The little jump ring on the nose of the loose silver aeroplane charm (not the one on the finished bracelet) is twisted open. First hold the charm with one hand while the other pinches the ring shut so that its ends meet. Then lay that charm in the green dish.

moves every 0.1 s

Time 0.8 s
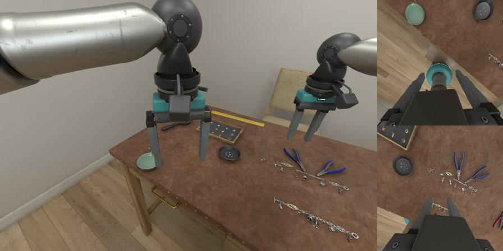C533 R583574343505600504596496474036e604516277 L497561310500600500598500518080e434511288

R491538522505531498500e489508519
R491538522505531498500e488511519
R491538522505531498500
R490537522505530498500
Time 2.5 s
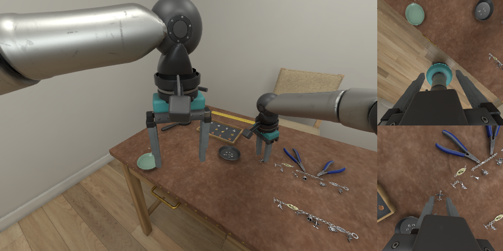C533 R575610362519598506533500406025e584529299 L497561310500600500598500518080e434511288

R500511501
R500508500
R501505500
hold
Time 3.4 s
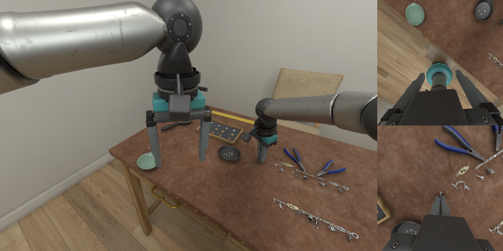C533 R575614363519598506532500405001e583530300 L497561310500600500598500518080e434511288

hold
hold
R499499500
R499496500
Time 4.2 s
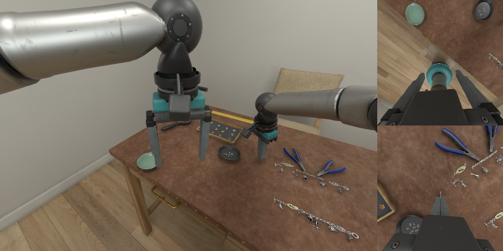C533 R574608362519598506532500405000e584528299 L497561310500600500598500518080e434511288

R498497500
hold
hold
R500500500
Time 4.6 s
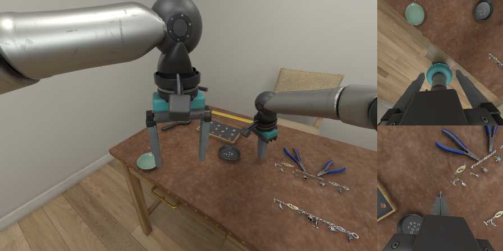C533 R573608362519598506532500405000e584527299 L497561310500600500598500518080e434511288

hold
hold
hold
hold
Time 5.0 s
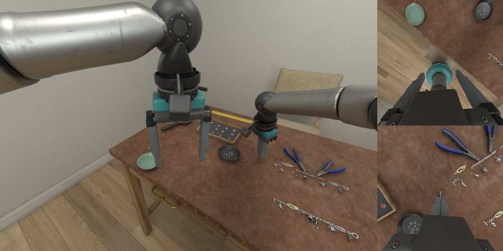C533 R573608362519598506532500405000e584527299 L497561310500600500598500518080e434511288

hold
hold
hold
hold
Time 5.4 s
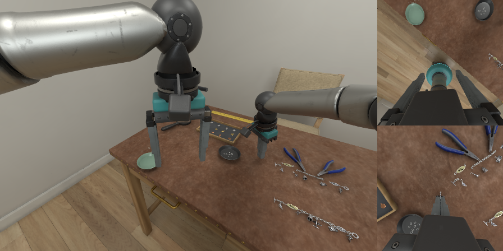C533 R573608362519598506532500405000e584527299 L497561310500600500598500518080e434511288

hold
hold
hold
hold
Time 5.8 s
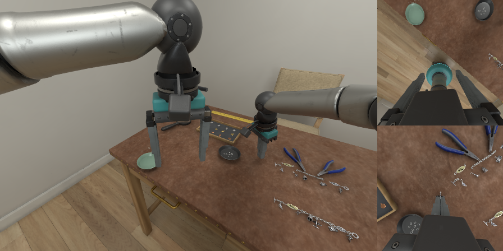C533 R573608362519598506532500405000e584527299 L497561310500600500598500518080e434511288

hold
hold
hold
hold
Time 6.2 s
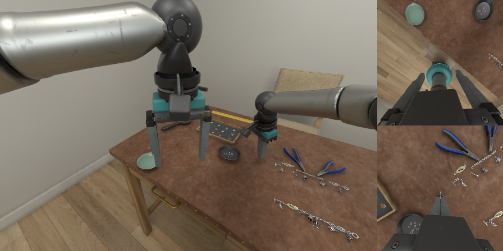C533 R573608362519598506532500405000e584527299 L497561310500600500598500518080e434511288

hold
hold
hold
hold
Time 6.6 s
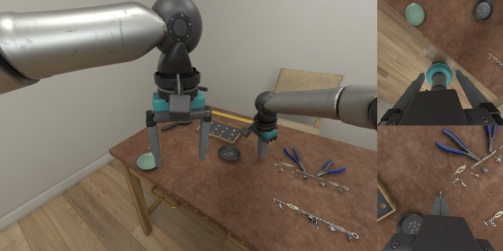C533 R573608362519598506532500405000e584527299 L497561310500600500598500518080e434511288

R498496500500500501500 L500502504503500500460
R494491499499500502500 L500504509507500501460
R488483499499500505500 L500507516512500502460
R481476499498500507500 L501509523517500503500
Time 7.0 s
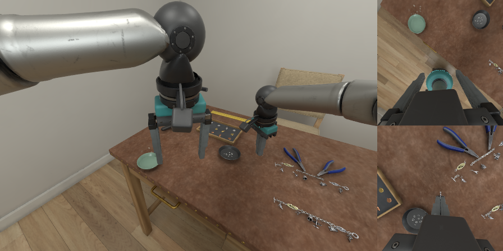C533 R570603362514599505532501405000e584526298 L497563315498599514598500518080e434511288

R468473498496500510500 L501511528521500504500
R454473497495500513500 L500512530523500504500
R446475496495500515500e486491507 L500512530523501504460
R442478495495501515500 L500511530523501504460
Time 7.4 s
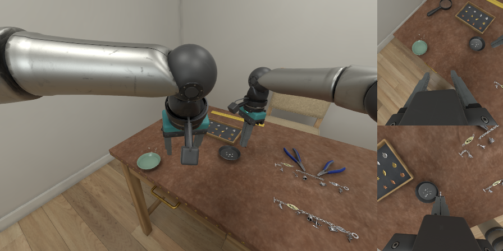C533 R549591361494600498532500405000e580522300 L497568328492588546598500517050e436511288

R440479496495501516500 L501511530523500504468
R440479496495501516500 L501510530523500504500
R441478496495500516500 L501509530524500504500
R441478495494500516500e478500509 L500509528524501504500e514507505
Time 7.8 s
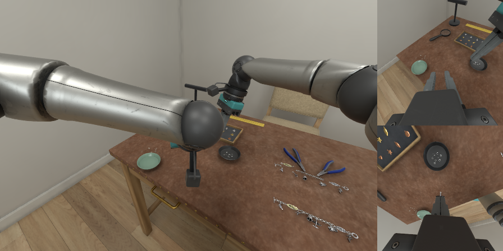C533 R523582359471595491531500405000e572522304 L498573341487567573598500518022e440514291

R441479496494501516500e477499507 L501508527522501504500
R443478497495501515500 L501506524519500503500
R450481497496500513500 L500504517514500502500
R459485497497500511500 L500502510509500501500
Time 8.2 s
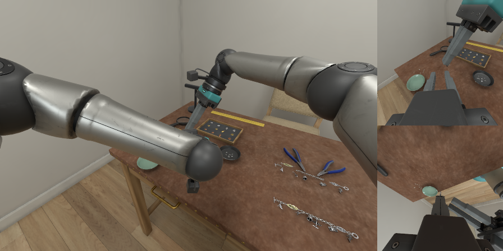C533 R500573358452586484530500405000e562523307 L498575350485546588599500517022e446518293

R472489498498501508500 L500501505504500501500
R484493499498501505500
R493497499 L500500500
R498500500500500501500
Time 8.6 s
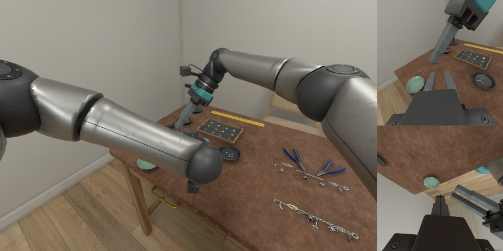C533 R493571357446583483529499404000e558524308 L498575351485544589599500517022e447519293

hold
hold
hold
R501500500 L499500503500497500491
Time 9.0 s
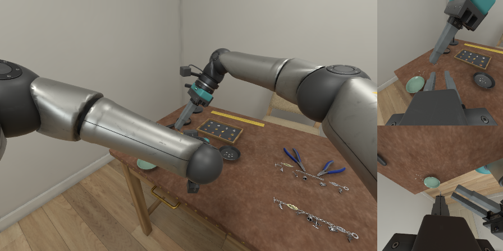C533 R493571357446582483529500404000e558524308 L498575351484544588598500518022e447519293

L498500506500494500500
L497500510500491500500
L495500513501489500500
L495502514500492500500
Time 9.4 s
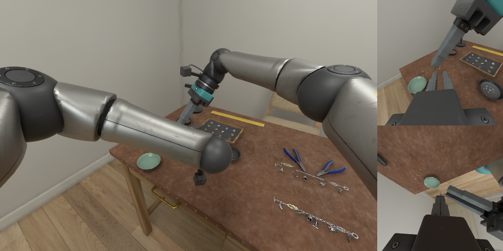C533 R494571357446582483529500404000e559524308 L496576356472543586595500531013e452521294

L496502512500497500500
L497502508
L498502505
L500501503
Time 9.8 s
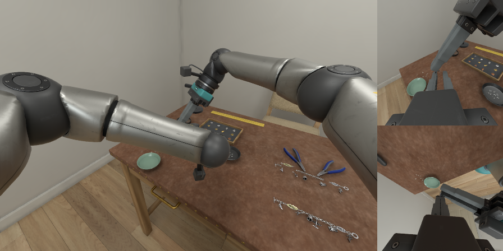C533 R494571357446582483529500404000e559524308 L495577359471544585595500532013e452523294

hold
hold
hold
hold
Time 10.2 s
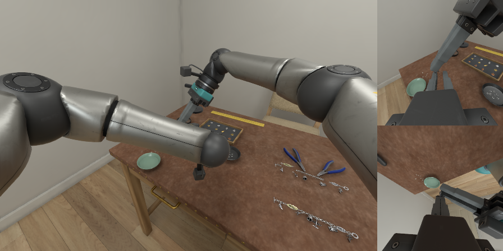C533 R494571357446582483529500404000e559524308 L495576359471544585595500532013e453523294

hold
L500500500500500500493
hold
hold
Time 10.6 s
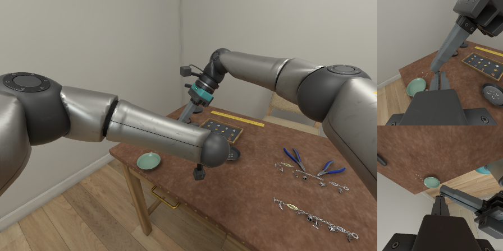C533 R494571357446582483529500404000e559524308 L495576359471544585595500532003e453523294

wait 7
L500501500
hold
hold
hold
hold
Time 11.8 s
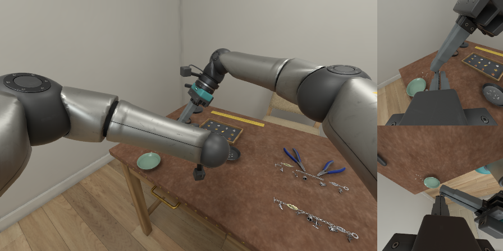C533 R494571357446583483529500404000e559524308 L495577359471543585595500532003e453523294

L500500500500500500497
hold
hold
hold
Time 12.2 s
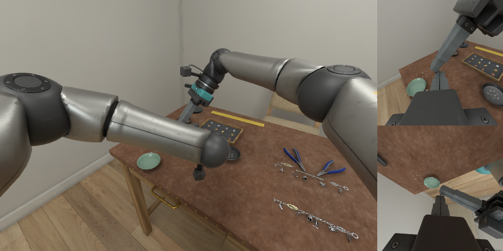C533 R494571357446583483529500404000e559524308 L495577359471543585595500532000e453523294

hold
hold
L500500500500500500513
hold
hold
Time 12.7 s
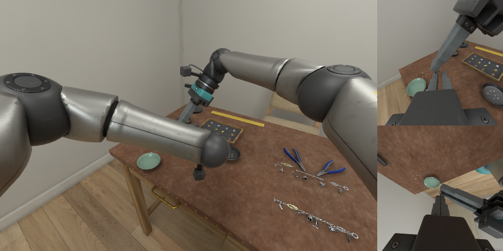C533 R494571357446582483529500404000e559524308 L495577359471543585595500532013e453523294

hold
hold
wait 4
L500499500500500500493
hold
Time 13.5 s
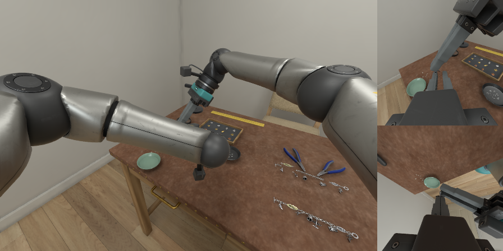C533 R494571357446582483529500404000e559524308 L495577359471543585595500532008e453523294

hold
hold
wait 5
L500501500
hold
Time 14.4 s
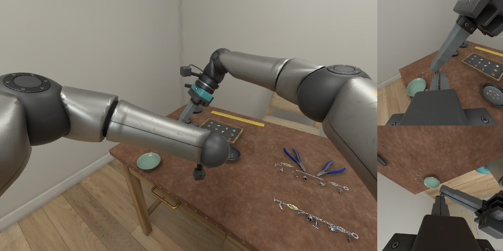C533 R494571357446582483529500404000e559524308 L495577359471543585595500532003e453523294

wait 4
L500500500500500500497
hold
hold
hold
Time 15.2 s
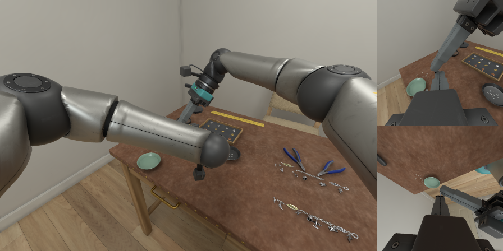C533 R494571357446582483529500404000e559524308 L495577359471543585595500532000e453523294

hold
hold
L500500500500500500513
hold
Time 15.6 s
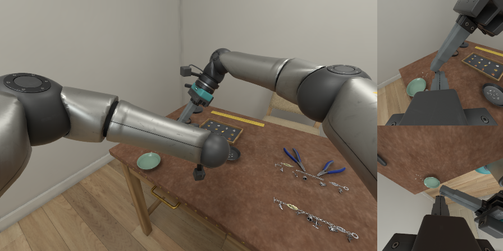C533 R494571357446582483529500404000e559524308 L495577359471543585595500532001e453523294

hold
hold
hold
hold
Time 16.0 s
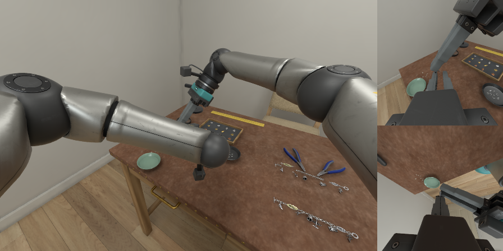C533 R494571357446582483529500404000e559524308 L495577359471543585595500532013e453523294

hold
hold
L501498495e500494499
R500500500500499500500 L501496489
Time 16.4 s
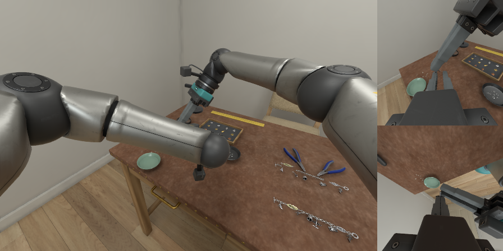C533 R494571357446582483529500404000e559524308 L495576358471543585595500532013e453522294

R498502500502497499500 L492494483499501500500
R495504500504493498500 L477494482498502499500
R491508499508486496500 L455496490497503499500e452487489
R488512500511480495500 L439501500496504499500e439488481
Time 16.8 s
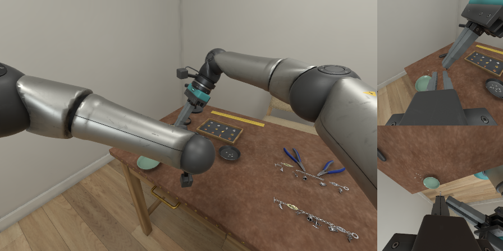C533 R492573357451585483540505409000e554524309 L485574352474546585596500529013e440518292

R487515500512477494500 L432503504496504499500e434491473
R486515500513475493500 L432503504495504499500e436495466
R486515500514474493500 L433502504495504499500e440497460
R485515501514474493500 L432502504496504499500e447499456
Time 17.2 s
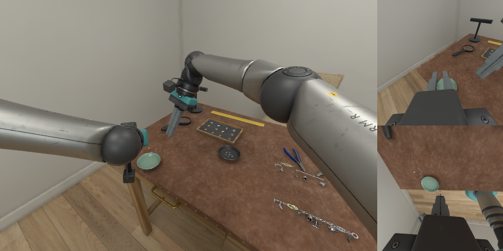C533 R486579357466593484572515432000e542525310 L456575354480552583597500523013e413515278

R485515502514474493500 L436502504496504499500e454507456
R485515502515474493500 L444502503497504499500e463512460
R485515502515474493500 L459502502498503499500e476510471
R485515502514473493500 L475501501e487508483
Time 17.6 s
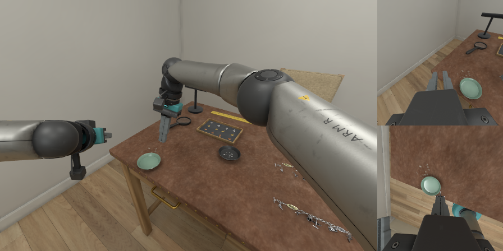C533 R479586358481598494594516469000e532526309 L432576355486556582599500517013e397519261

R485515503514473493500 L488500502
R484515503514474494500
R483516503514474494500
R481518503513475494500
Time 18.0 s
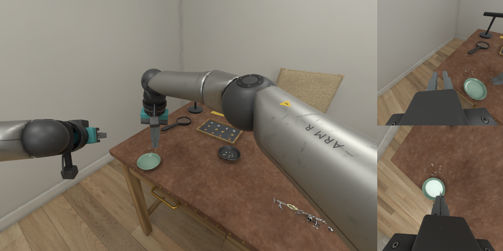C533 R472593360491599509599508512000e526527308 L428576356486556582599500517013e395520259

R479523502511481495500
R481526502508488496500
R486520501504494498500
R492513500501498500500
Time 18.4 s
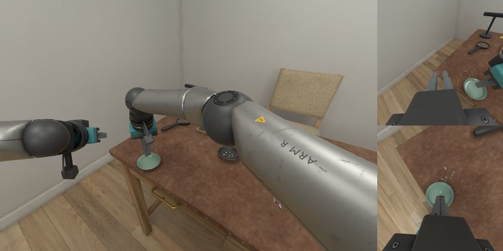C533 R464602360494598519594500533000e518533305 L429577356486556582599500517013e395520259

R497506500
hold
hold
R500500500
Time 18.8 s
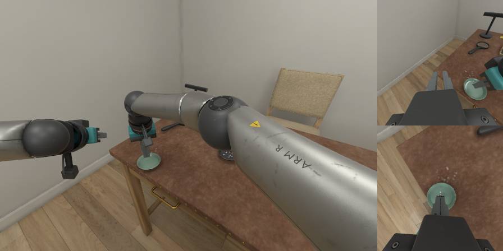C533 R463604360493598519594500533000e517535305 L429576356486556582599500517013e395520259

hold
hold
hold
R500505500
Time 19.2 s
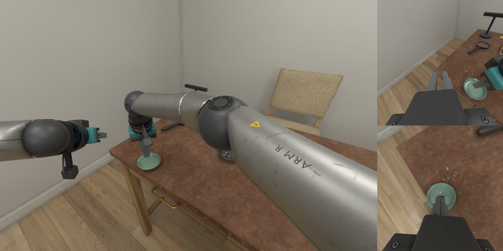C533 R463604361493598519594500533000e517535305 L429576356486556582599500517013e395520259

R501511500
R501517500
R502519500e498508499
R502515498e499504501
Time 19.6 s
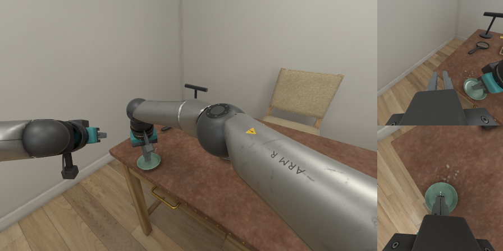C533 R464610360493598519594500533000e516538304 L429576356486556582599500517013e395520259

R502509497
R502505497
R501504498
hold
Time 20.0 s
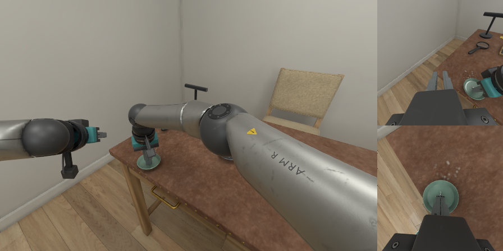C533 R465613359493598519594500533000e518538305 L429576356486556582599500517013e395520259

hold
R500501499500500500510
R500500499
hold
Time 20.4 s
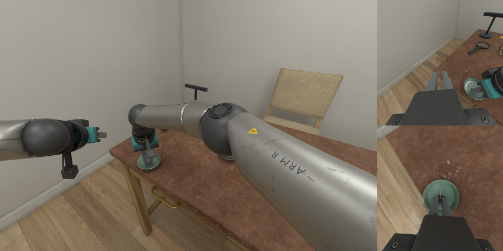C533 R465613359493598519594500533010e518538305 L429576356486556582599500517013e395520259

R500499500
R500496500
R500491500500500500540
R500481500
